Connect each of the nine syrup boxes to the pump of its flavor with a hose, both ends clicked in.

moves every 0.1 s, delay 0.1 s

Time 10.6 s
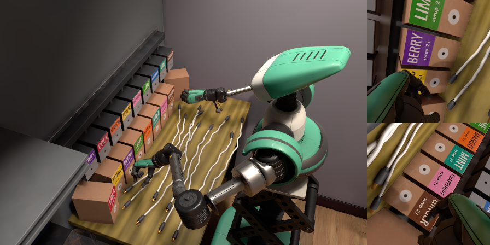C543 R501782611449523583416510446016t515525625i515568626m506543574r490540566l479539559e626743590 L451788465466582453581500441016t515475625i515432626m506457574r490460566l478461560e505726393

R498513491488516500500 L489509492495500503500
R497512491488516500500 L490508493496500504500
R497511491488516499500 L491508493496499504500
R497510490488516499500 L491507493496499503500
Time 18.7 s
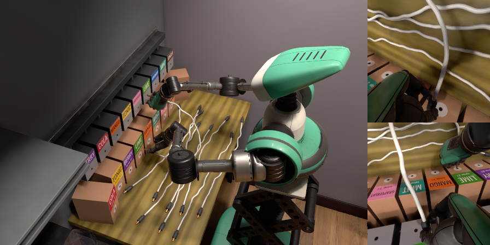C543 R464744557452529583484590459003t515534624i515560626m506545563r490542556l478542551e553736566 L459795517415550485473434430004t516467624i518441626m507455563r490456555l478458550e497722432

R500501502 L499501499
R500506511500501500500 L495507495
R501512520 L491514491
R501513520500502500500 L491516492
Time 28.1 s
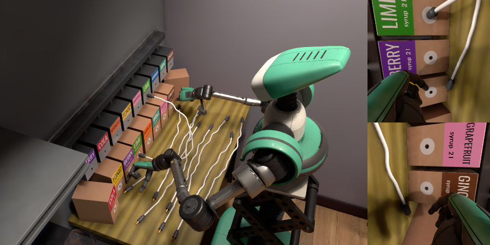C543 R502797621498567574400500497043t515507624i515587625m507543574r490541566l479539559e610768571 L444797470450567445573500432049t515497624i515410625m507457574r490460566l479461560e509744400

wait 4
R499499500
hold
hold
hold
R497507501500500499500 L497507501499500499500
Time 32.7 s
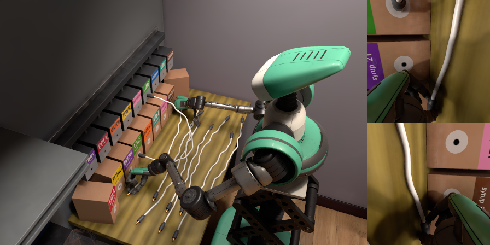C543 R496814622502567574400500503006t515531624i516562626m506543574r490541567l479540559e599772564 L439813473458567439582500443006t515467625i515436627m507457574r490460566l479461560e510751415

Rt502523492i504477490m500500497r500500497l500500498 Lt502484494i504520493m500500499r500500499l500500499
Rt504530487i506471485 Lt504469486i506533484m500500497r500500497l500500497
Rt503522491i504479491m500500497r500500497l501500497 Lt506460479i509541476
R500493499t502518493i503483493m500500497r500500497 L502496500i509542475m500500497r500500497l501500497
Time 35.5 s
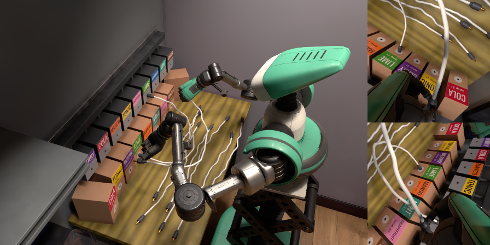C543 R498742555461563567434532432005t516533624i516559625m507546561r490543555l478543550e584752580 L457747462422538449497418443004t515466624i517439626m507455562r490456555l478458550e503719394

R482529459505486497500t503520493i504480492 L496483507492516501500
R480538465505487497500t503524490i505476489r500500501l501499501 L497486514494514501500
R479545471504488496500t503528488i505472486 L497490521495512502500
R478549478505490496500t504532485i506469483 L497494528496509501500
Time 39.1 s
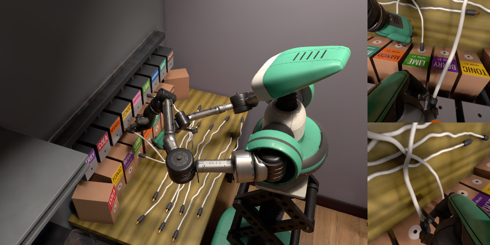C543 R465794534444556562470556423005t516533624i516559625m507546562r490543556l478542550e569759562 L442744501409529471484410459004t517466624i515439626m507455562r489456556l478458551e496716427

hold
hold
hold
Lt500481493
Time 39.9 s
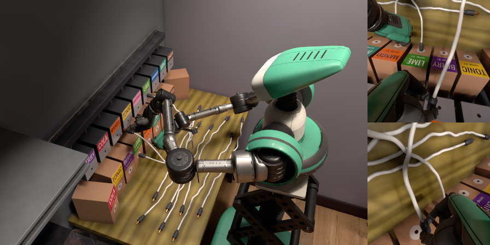C543 R465796535445556562470556423005t515533624i516559625m507546562r490543556l477542551e569759562 L441745500409530470484410460004t517466624i515439626m507455562r489456556l478458551e496716427

R497517510499503497500 L489511490498499496500
R496510506 L492508494499499497500
R496506504 L494505497
R496503502 L495502500
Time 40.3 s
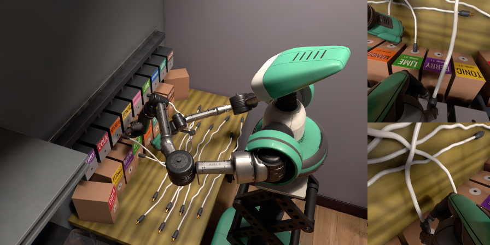C543 R463802538449558563469556423005t515533624i516559625m507546562r490543556l477542551e569759561 L437749496411534469480410461004t517466624i515439626m507455562r489456556l478458551e496717426

R496502501 L496502501
R496501501 L496502501
R496502501 L497503501
R496502500 L497502501
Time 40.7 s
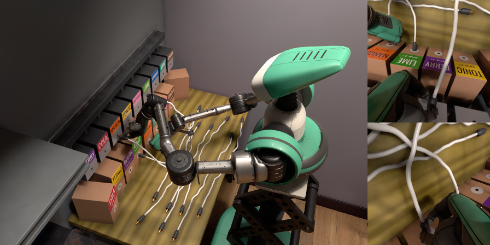C543 R462803539449559563469556423005t515533624i516559625m507546562r490543556l477542551e567759560 L435750496411534469480410461004t517466624i515439626m507455562r489456556l478458551e496717427

R497501500 L497501501t499481493
R497499501 L497500502499501499500i504522491
R496498502t502521492i504479491 L496498502499501498500t499476490i505527488
R496497502499499500500t501518494i503482493 L496498502499501497500t500472488i506530485
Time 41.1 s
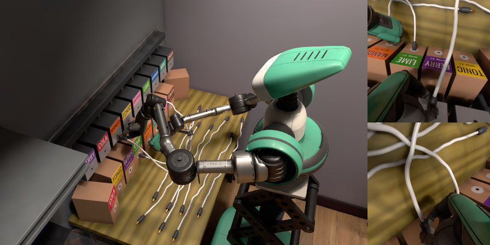C543 R461803539449558563469556423005t515533624i516559625m507546562r490543556l477542551e567758560 L434750497411534469479410461004t517466624i515440626m507455562r489456556l478458551e496717428

R496497502t502521492i504479491 L495498502499501497500t500468485i507534482
Rt502525490i504475488 L496498501t501465482i508537479
Rt502529487i503471485 Lt502461479i509540475
R498501501500499499500t503533485i501468482 Li509541475
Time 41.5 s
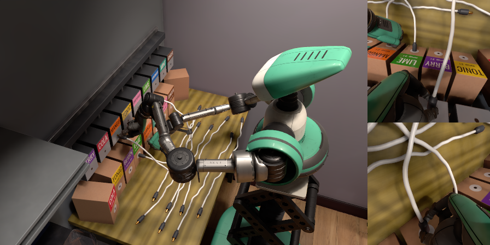C543 R460802540448559562470555422004t516533624i520559625m507546562r490543556l477542551e566758560 L433750497412536469476410462003t517465624i515440626m507455562r489456556l478458551e496717429

Rt505536482i506464479 Lt501462479
Rt506538480i508463478
Rt505538480
hold
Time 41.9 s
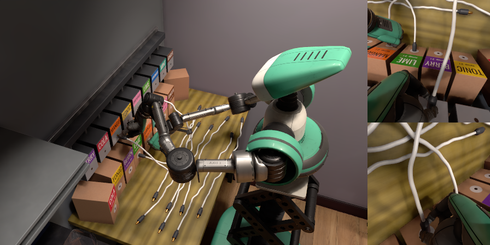C543 R460802539448559562471556422004t516534624i516559625m507546562r490543556l477542551e566758560 L433750497412536469476410462002t517464623i515439626m507455562r489456556l478458551e496717429

Ri508463477
hold
R496500502 L496499502
R494499504 L493498502501501499500t500464481i509543474
R491498506 L490497502503501497500
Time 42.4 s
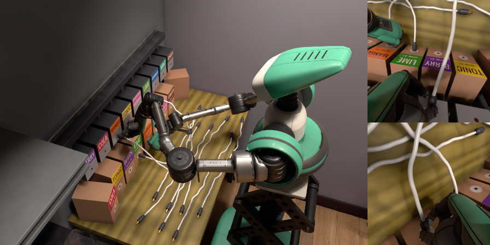C543 R460802539448559562471556422004t517534624i516559625m507546562r490543556l477542551e566758560 L433749497412536469476410462002t517464623i515439626m507454562r489456556l478458551e496717429

R490498506499500501500 L489498502507500496500
R490498507497500502500 L487498502511500496500
R488498510493500504500 L486498502514500495500
R486498511490500505500 L485498501515500494500
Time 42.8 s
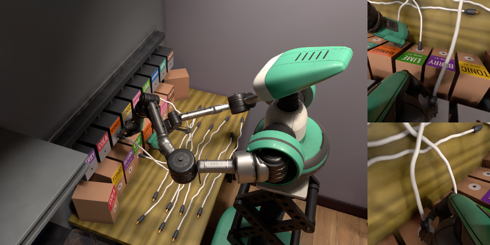C543 R458802540448561560471553420003t518534623i516559625m507546562r490543556l477542551e565757559 L431749498414544474471416453002t517463623i516438626m507454562r489456556l478458551e496717428

R486497512487500506500 L487499501516500494500
R488497511485500507500t502536481 L488500500515500495500t504464480i508543475
R487498511485500507500t502537480 L489501501512500497500
R489498510486501507500 L491501501507500498500
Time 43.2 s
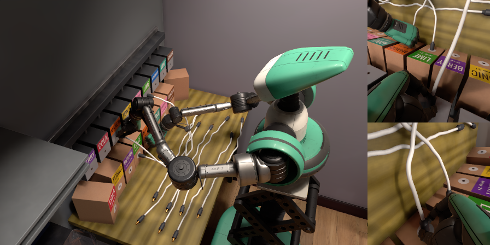C543 R456802542443567547468535412003t519534623i517559625m507546562r490543556l477542551e568758562 L430748497418555484465430438001t517462623i516437626m507454562r489456556l478458551e496719423

R491498508490501506500 L496502501504500499500e500499492
R493499506493501505500 L498502501
R497499503 L498502501
R500500500 L498502502
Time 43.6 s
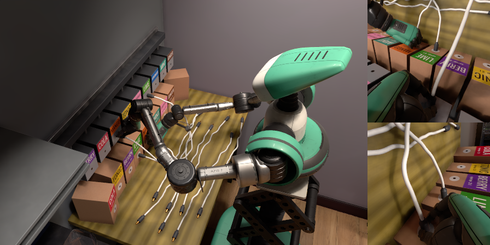C543 R456802542440570538466521408003t519534623i517559625m507546562r490543556l477542551e571760564 L431748497419557487464433435001t516462623i516437626m507454562r489456556l478458551e496719420

hold
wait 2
R499499501t503533484i506467482 L498502502t504469484i507538480
R499500501t501515495i502485495 L500502502t501486495i502517494
Rt500499500i500501500 Lt500501500i500499500
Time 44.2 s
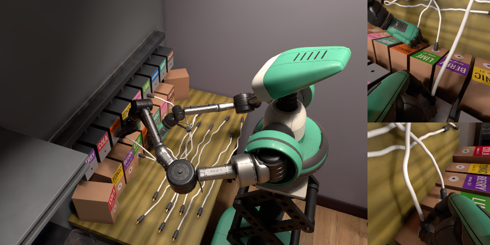C543 R456802541439569538466521408004t518534623i516559625m507546562r490543556l477542551e573761564 L431749497419557487464433435002t516462623i516437626m507455562r489456556l478458551e496719419

R500499500t500499500 L500501501i500498500
R500496500t500499500i500501500 L502498503t500500499i500498500
R500493499t500499500i500501500 L503495505t500500499i500498500
R500493499t500496500i500504500m500500501 L503495505t500503500i500496500m500500501
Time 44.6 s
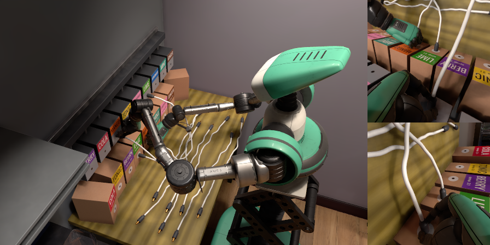C543 R456802541439569539465520408008t518531624i516562625m507546562r490543556l477542551e573761564 L431749498419557487464433435006t516466623i516435626m507454562r489456556l478458551e496719419

Rt498494500i499506500m500500502r500499502l500500501 Lt499508501i499495500m500501505r500500503l500500503
Rm500499506r500498506l501498505 Li499497499m500502507r500501504l500502504
Rm500497508r500499504l501499504 Lm500502508r500503507l501503506
Rt499499500m500498507r501497504l501499505 Li500501499r500502504l501501503
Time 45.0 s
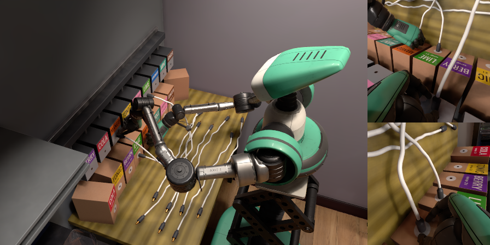C543 R456800541439569539465520408015t516526624i515567625m507545565r490542558l478541553e573760564 L432748499419557487464434435014t515473624i515431626m507456567r490457559l478458553e496719420

Rm499500505r501498504l501499504 Li500501500r500500502
Rm500500502 Lm499500502r500500502l500500502
R501501500m500500502r500500502
Rl500500501 Lt499502501m500499502r500500502
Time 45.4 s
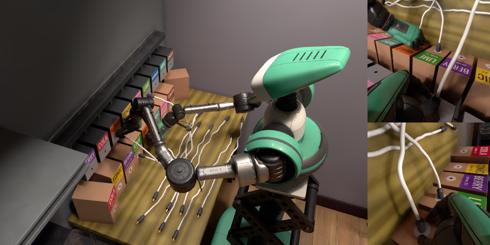C543 R456800541439569539465520408016t516525624i515568625m506543573r491539564l479539558e573760564 L432747499419557487464434435015t516474624i515431625m507457572r490458563l478460557e496719420

Rr499501501 Lr500500501l501500501
Lr500501501
Rr500501501 Ll501501501
Lr500501501
R502496498 L502496501
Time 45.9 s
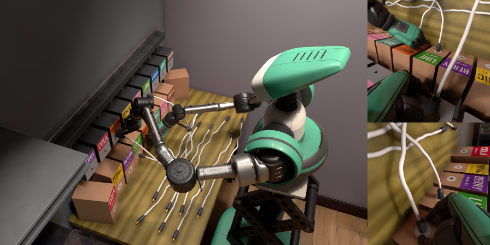C543 R457800541439569539465520408016t516525624i515568625m507543574r490540566l478539559e573760564 L432747499419557487464434435016t515474625i515431625m507456574r490460566l479461559e496719420

R505488495 L507491504
R508479493499500499500 L512486506t499501500
R510472491498500499500 L516483506501498500500t500500499
R511465490496501498500 L518480504502496500500t500499499
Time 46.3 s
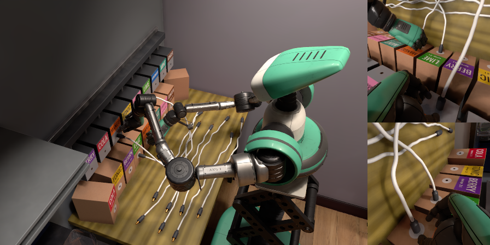C543 R459795539439570538465520408016t516525624i515568625m507543574r490540566l478539559e574760566 L435744501419557487464434435017t515476625i515431625m507456574r490460566l479461560e496718420

R512458490493503497500 L520478501504494499500
R511452491490505496500 L519478497505492499500
R510450493488506495500 L518479492506490499500
R508452496487507494500 L517482489507488499500
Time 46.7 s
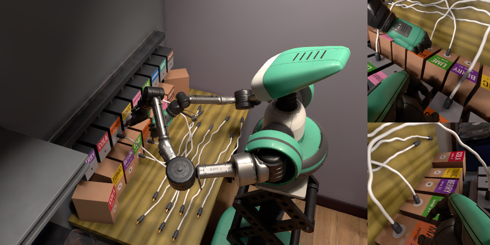C543 R463778535444576533462512408016t516525624i515568625m507543574r490540566l479539559e574758568 L443735500421559483470438428016t515475624i515431625m507456574r490460566l479461560e496716419

R507454499486509494500 L515484486507487499500
R507457501486510495500 L513488485507487499500
R507459504486512496500 L511491483507486499500
R508462506487513496500e495496499 L510495482506486500500
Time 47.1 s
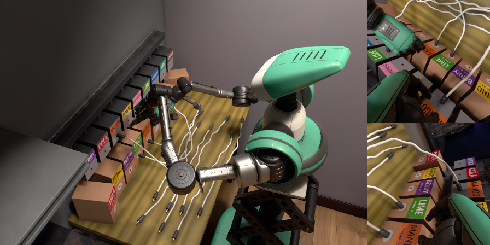C543 R467760534453585524451497413016t516525624i515568625m507543574r490540566l479539559e570754569 L449730494425562475483446418016t515475624i515431625m507456574r490460566l479461560e497715414

R508464508487514496500 L509497480506487500500
R508467510488515497500 L508499480506487500500
R508469512489516498500 L507502479506487501500
R509472514490516499500 L506504479505487501500
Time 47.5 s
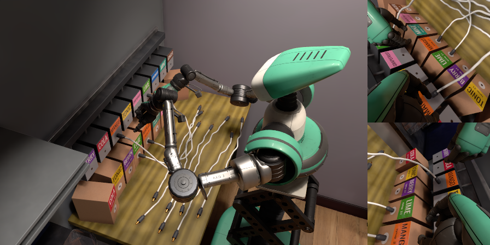C543 R471746538461591516434485426016t516525624i515568625m507543574r490540566l479539559e569753570 L453729486431564467499453411016t515475624i515431625m507456574r490460566l479461560e498716408

R509475516490517499500 L506506479504487501500
R508479518491517499500 L505507479504487501500e506501482
R507482519491517499500 L504509479504488501500
R507484521492518500500 L503511479504488501500
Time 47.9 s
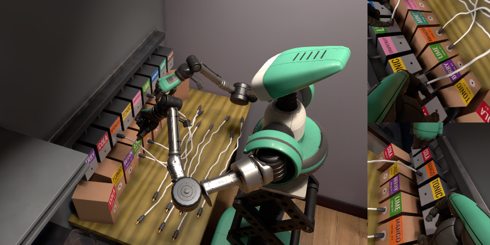C543 R474737544466593512419477446016t516525624i515568625m507543574r490540566l479539559e569752571 L455732477436565459516459410016t515475624i515431625m507456574r490460566l479461560e500718400

R507487522492518500500 L504512480504488502500
R507490523492518501500 L503513481504488502500
R506493524492518501500 L503514481503489502500
R505496526493519501500 L503515482503489502500
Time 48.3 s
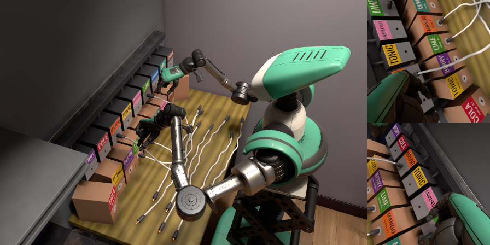C543 R477732553467594509409471471016t516525624i515568625m507543574r490540566l479539559e571752573 L457737469442566453532465412016t515475624i515431625m507456574r490460566l479461560e504720393

R505498527493519501500 L503516483503489502500
R505501528493519502500 L503517483503489502500
R504503530493519503500 L503518483503489502500
R504505532494519503500 L503519484503489502500
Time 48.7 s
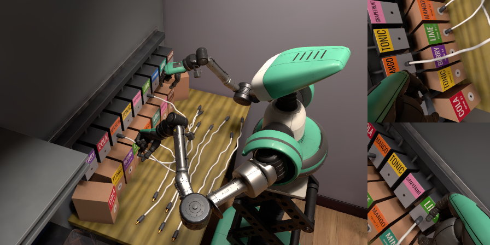C543 R479731564467594508405467500016t516525624i515568625m507543574r490540566l479539559e574754574 L458744462447567447546470416016t515475624i515431625m507456574r490460566l479461560e507722388

R505507533494519503500 L503520485503489503500
R505509534494519503500 L504521485503489503500
R505510535493519503500 L505522485503489503500
R505512537493519504500 L506523486503489503500
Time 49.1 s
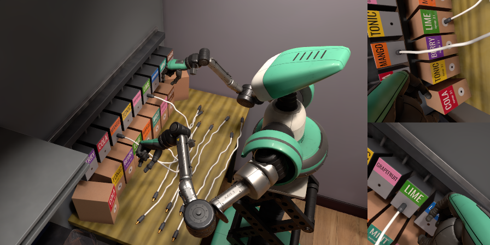C543 R481734578465593508411465527016t516525624i515568625m507543574r490540566l479539559e579757574 L460752455453567443559476423016t515475624i515431625m507456574r490460566l479461560e510724383

R506514539494519504500 L507525487503490503500
R507516541494519505500 L508527488503490503500
R508517543494520505500 L509528488502490504500
R509519544494519505500 L511529489502490504500
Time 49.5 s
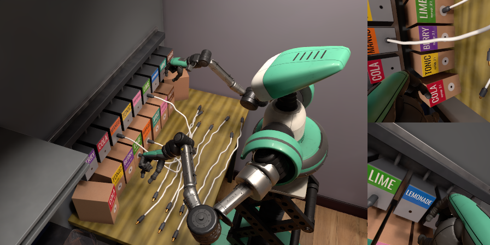C543 R483740594461592508424463553016t516525624i515568625m507543574r490540566l479539559e584760573 L463762450459568439571482432016t515475624i515431625m507456574r490460566l479461560e514727380

R509520545494518505500 L512529491502491504500e504507499
R509520545494518506500 L512529493503491504500
R509520545495517506500 L513528496502491504500
R509520544495516505500 L515528499502492504500
